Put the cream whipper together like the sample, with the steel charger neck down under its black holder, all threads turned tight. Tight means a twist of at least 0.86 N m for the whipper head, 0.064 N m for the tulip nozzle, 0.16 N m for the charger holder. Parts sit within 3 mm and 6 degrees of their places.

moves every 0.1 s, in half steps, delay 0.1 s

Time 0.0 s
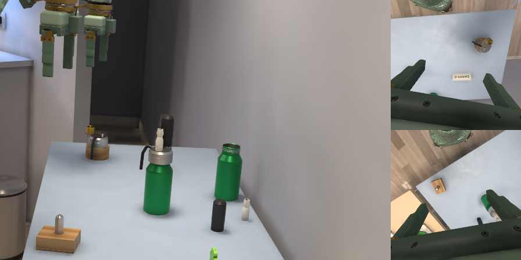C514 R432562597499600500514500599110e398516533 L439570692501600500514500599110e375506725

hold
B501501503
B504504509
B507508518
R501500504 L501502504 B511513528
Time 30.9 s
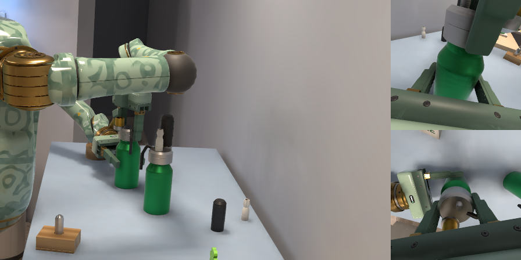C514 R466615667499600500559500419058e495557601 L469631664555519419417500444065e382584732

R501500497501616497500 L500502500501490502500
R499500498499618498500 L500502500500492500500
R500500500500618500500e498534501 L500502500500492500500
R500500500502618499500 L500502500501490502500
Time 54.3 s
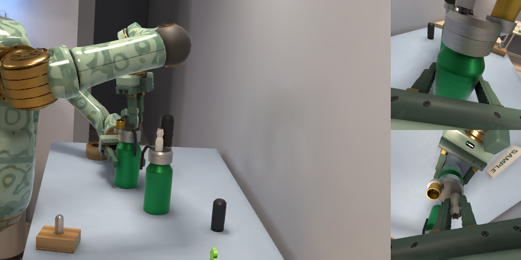C514 R469605668508599494556501583017e491543604 L469632664538519410408500461066e390580729

R496504501502618499500 L499500498500490500500
R498504501502618499500 L499500498500490500500
R499504503502618499500 L499500496500490500500
R499504503502618499500 L499500496500490500500
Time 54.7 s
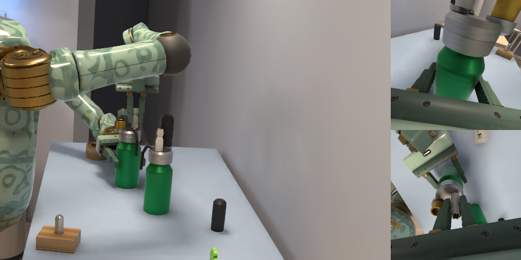C514 R469605668501599490600500507017e491548605 L469632664545519413411500454066e387581730

R499504503504618499500e511542490 L499500496500490500500
R499504504504618499500 L497500497500490500500
R499504504502618499500 L497500499500490500500
R501502504502618499500 L497500499500490500500
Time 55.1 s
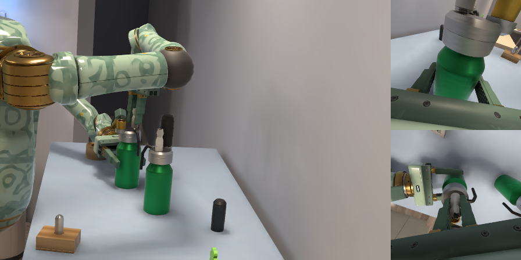C514 R468605669493600493568500427017e493556603 L470632664552519417415500447066e383583731

R501502504502618499500 L497500499500490500500
R501502504502618499500e505544490 L497500499499490498500
R501502504502618499500 L496500499501490497500
R503502503503620501500 L496500501500490500500
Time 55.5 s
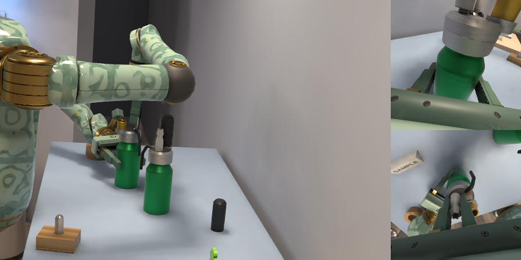C514 R468605669491600501485500401017e495564601 L470632664559519421420500440066e380585732

R503502503503620501500 L498500501500490500500
R503502503502618499500e497522499 L498500501500488500500
R503502503502610499500 L498500501500490500500
R503502503502568499500 L496500501502494499500
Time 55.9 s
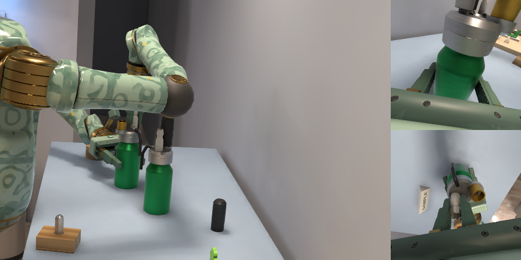C514 R468605670495600507413500450017e495570600 L470632664565519426425500434066e376588732

R503502501502524499500
hold
hold
R503502501502500499510
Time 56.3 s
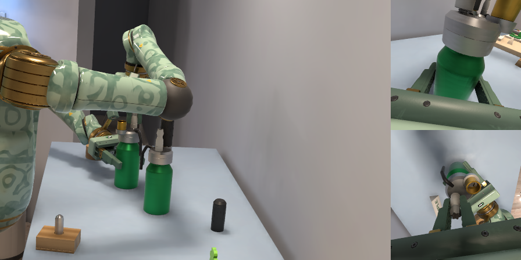C514 R468605670498600509402500479017e494572601 L470632664567519428427500432066e375589732

R503502501502500499508
R500502500
hold
R498498501499492498500 L498500501500502500500
